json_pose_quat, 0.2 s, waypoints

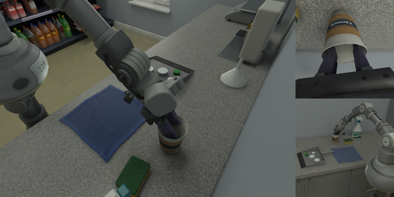R 636 -393 1014, 47 -22 -85, 43 90 0, 38. Camera 520 -688 1440, 10 71 -70, 99 -14 0
{"arm": {"position": [0.636, -0.393, 1.014], "rotation": [0.265, 0.210, 0.939, -0.058], "gripper": 0.038}}

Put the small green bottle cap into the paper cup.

{"arm": {"position": [0.633, -0.385, 1.039], "rotation": [0.265, 0.208, 0.940, -0.057]}}
